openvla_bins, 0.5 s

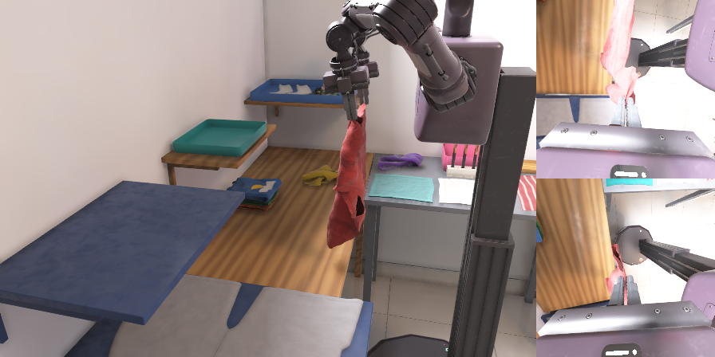R 317 -257 1506, 18 94 27, 94 -8 -34, 5. L 224 -170 1218, 23 88 42, 93 -7 -36, 3. Base. Camera 1624, -3 -92 -39

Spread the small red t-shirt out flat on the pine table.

129 141 134 128 128 128 16 128 142 133 128 128 128 11 128 128 128
